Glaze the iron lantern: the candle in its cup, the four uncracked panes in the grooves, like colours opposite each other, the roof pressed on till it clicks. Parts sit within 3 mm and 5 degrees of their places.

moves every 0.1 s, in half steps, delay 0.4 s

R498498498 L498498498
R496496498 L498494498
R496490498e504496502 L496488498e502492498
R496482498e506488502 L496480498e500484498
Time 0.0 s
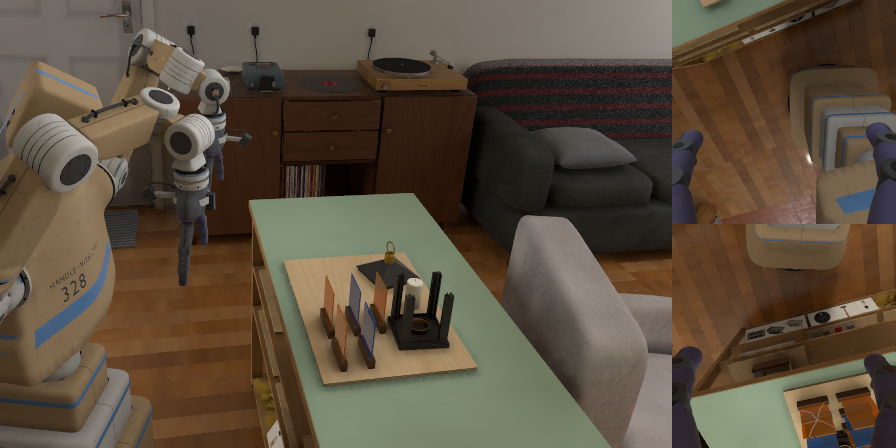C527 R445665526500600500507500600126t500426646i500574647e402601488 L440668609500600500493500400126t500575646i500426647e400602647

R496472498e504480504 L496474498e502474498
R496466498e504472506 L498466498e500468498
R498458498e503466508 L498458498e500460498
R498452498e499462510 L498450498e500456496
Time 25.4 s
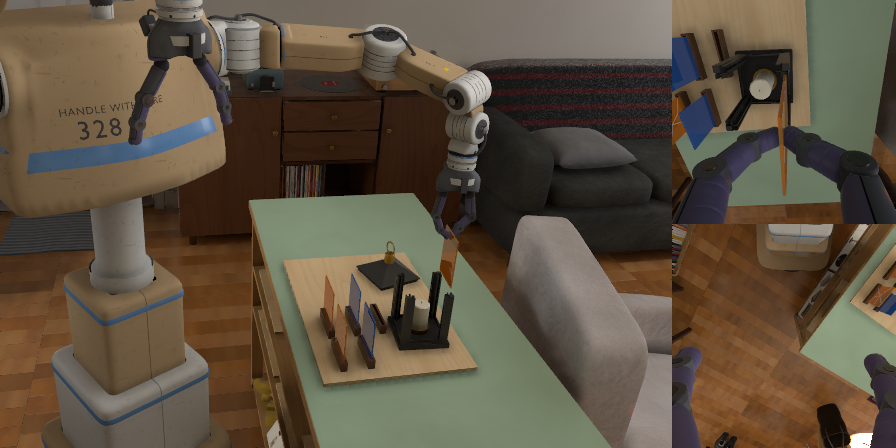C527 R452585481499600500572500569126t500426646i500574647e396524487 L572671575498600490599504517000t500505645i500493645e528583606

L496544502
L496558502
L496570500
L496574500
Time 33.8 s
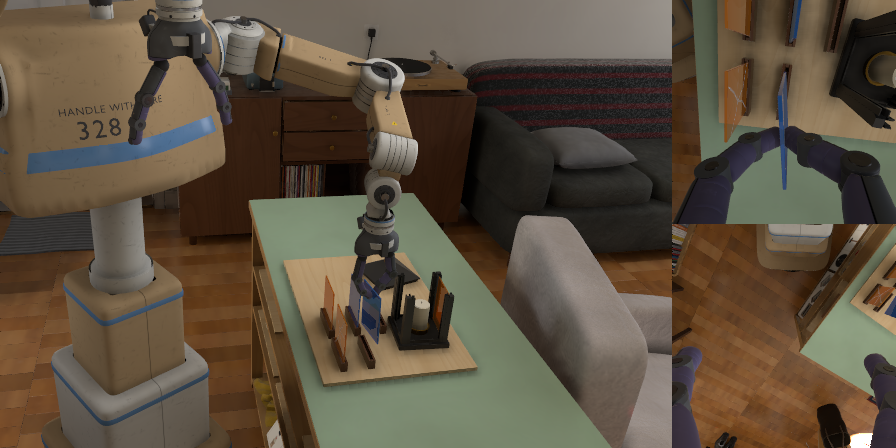C527 R451585481499600500572501569126t500426646i500574647e396524487 L531690548500600500589500546000t500506645i500493646e527597596

L514458507500464502500e504466504
L517464507500464502500e502470504
L521468508500462500500e500472504
L525472510500462500500e500474504
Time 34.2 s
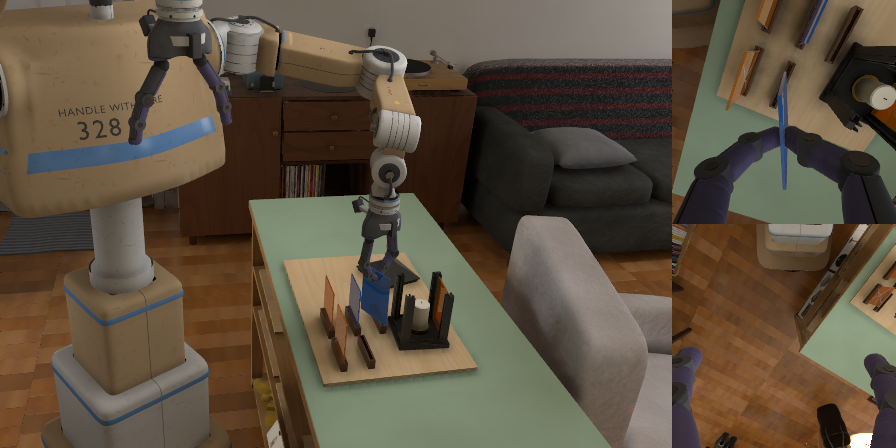C527 R451585481499600500572500569126t500426646i500574647e396524487 L532681548500600499575501567000t500506645i500493646e528592597

L529474510500464500500e498476502
L533478513500462500500e502480502
L537482513500462500500e500484498
L541488515500462500500e502488498
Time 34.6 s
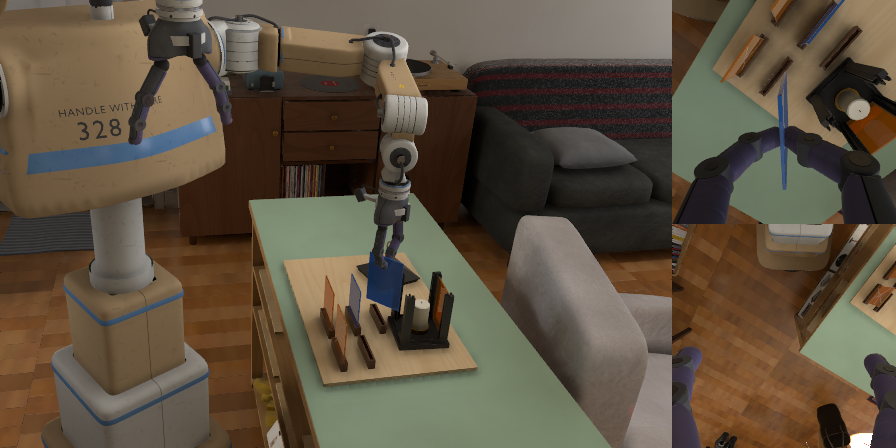C527 R452585482499600500572501569126t500426646i500574647e396524487 L537675550499600498554502584000t500506645i500493646e528585599

L545490517500462500500
L547494518500462500500
L549496518498462498500
L547496518498464498500
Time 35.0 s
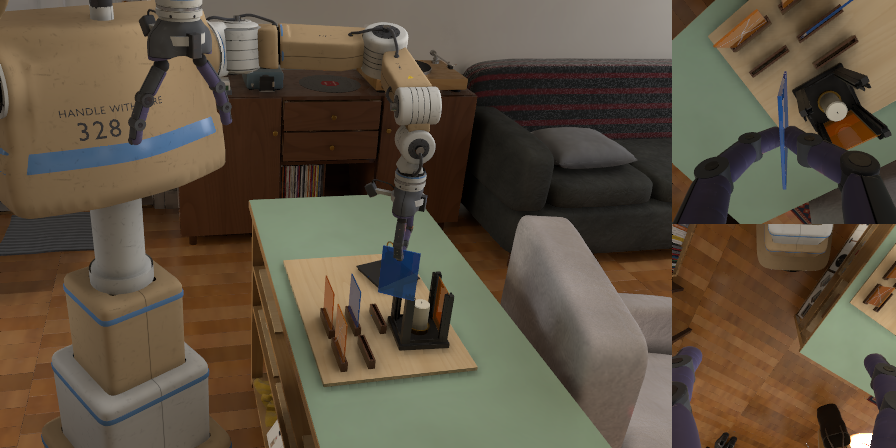C527 R452585482499600500572500569126t500426646i500574647e396524487 L545671552499600498529502596000t500506645i500493646e528581600

L543496517500466500500
L535496513500472500500
L523496508500480498500
L510496505
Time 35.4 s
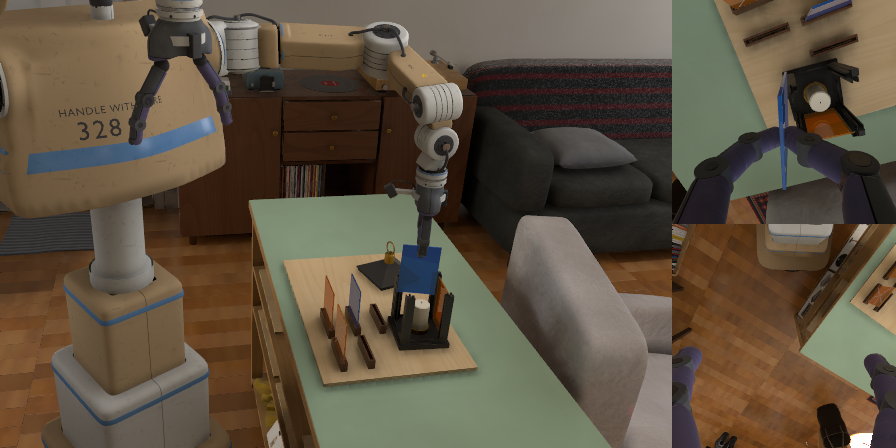C527 R452585481499600500572501569126t500426646i500574647e396524487 L557671556500600497499503600000t500506645i500493646e528581600

hold
hold
hold
hold
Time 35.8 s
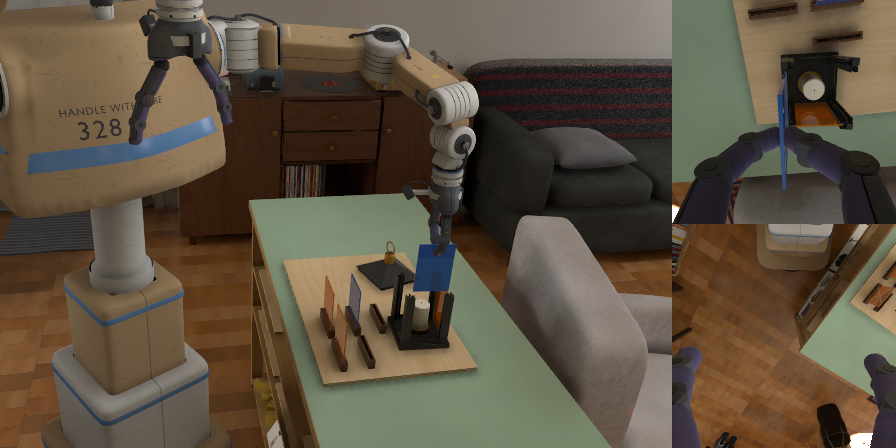C527 R452585481499600500572501569126t500426646i500574647e396524487 L563671558500600497484503599000t500506645i500493646e528582597

hold
hold
hold
L494496502
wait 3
L494504502
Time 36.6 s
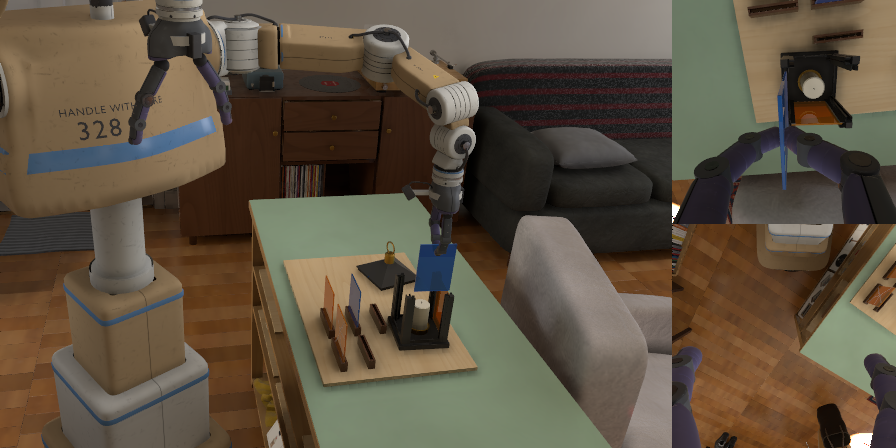C527 R452585481499600500572501569126t500426646i500574647e396524487 L563671558501600497484503599000t500506645i500493646e528582598

L494514502498498498500
L494520502
L496522500
L496528500
L496536500
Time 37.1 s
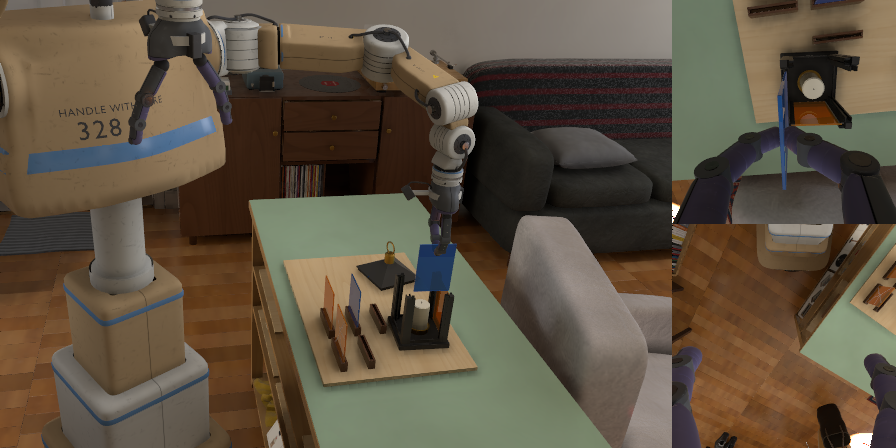C527 R452585481499600500572500569126t500426646i500574647e396524487 L563672559501600497484503599000t500506645i500493646e528583598

L496550500
L496564502
L496572502
L496572502
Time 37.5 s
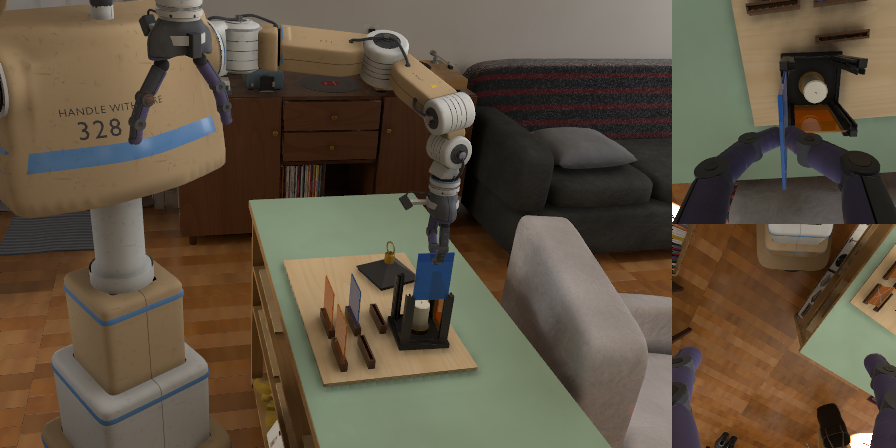C527 R452585481499600500572501569126t500426646i500574647e396524487 L562678558501600496483504598000t500506645i500493646e528587597

L496562500
L496552500t500472481i500542466
L496536502
L494522502
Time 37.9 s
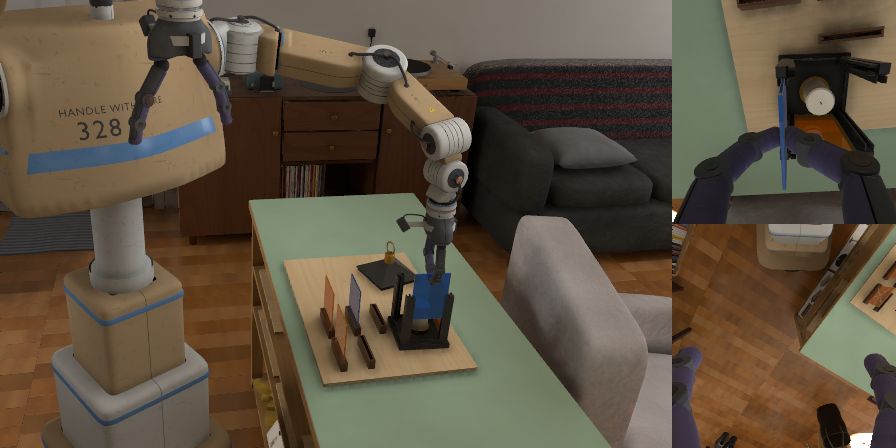C527 R452585481499600500572500569126t500426646i500574647e396524487 L563693558501600496483504598000t500506645i500493646e527595593

L496508502
hold
hold
hold
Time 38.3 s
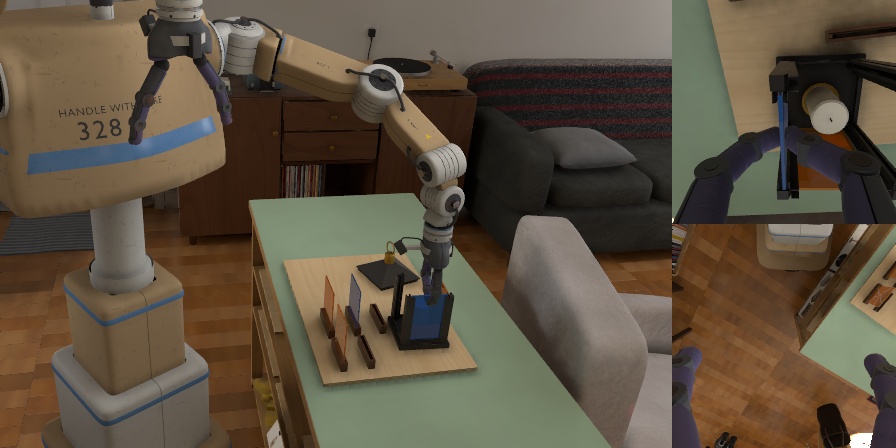C527 R452585481499600500572500569126t500426646i500574647e396524487 L563703558501600496483504598000t500506645i500493646e525602589

Lt500478487i500534477
Lt500492496i500513494
Lt500501500i500499500
Lt500503500i500497500
Lt500505500i500496500
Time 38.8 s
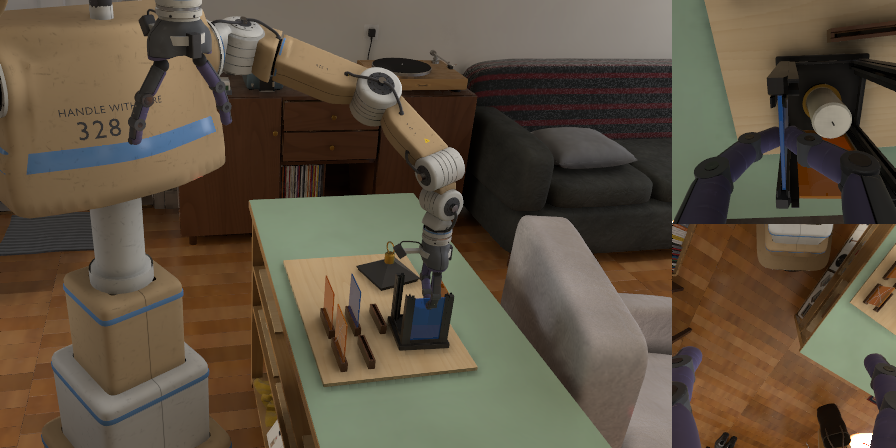C527 R451585481499600500572500569126t500426646i500574647e396524487 L562704558501600496483504598000t500506645i500493646e525602589

Lt500509500i500492500
Lt500508501i500492500
Li500495500
hold
hold
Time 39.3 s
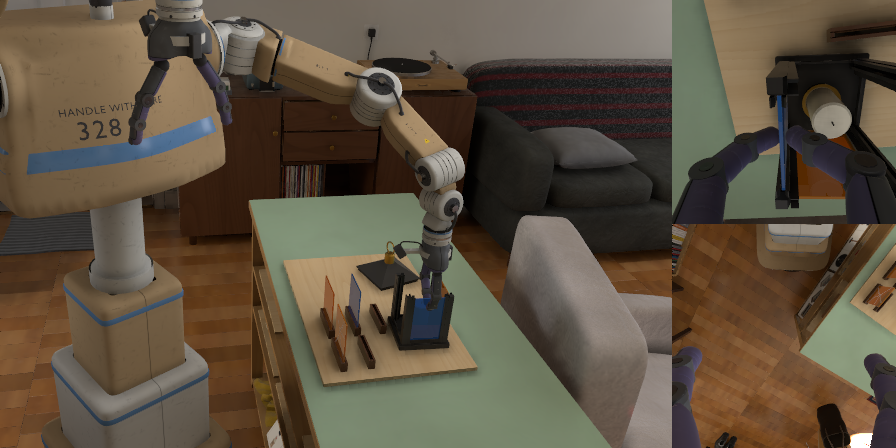C527 R452585482499600500572501569126t500426646i500574647e396524487 L563704559501600496483504598008t500512645i500488646e525602589

hold
hold
L496492500
L496472500500502500500
